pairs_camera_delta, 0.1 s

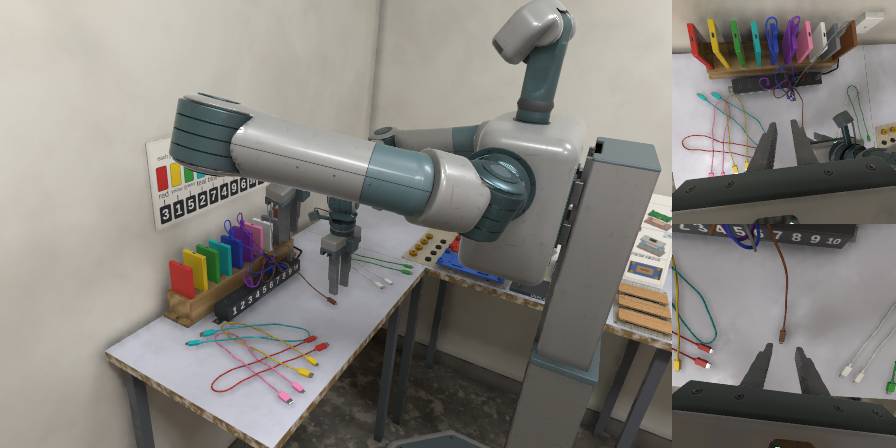R 8 171 1258, -5 91 42, 56 -32 76, 42. L -117 18 1118, -10 74 66, 51 -53 68, 26. Base. Camera 733, 6 -91 -41

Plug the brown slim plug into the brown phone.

R: position x=-3 y=+5 z=-4 rotation rx=-0.2 ry=-0.1 rz=+0.5 | L: position x=+4 y=+22 z=-55 rotation rx=+1.7 ry=+1.6 rz=-3.4 | base forward=+0 left=+0 turn_left=+0.0
